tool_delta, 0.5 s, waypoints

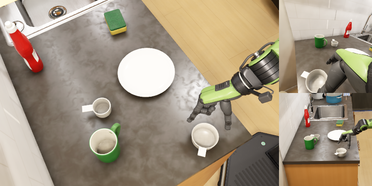R 157 758 298, -12 88 -45, -97 0 25, 66, tips 15 -10 123, 16 98 126, 6 44 74, -10 41 66. Camera 843, -5 88 46, 100 5 0

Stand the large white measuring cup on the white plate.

R499498550502500497501t500500500i500504498m500500500r500500500
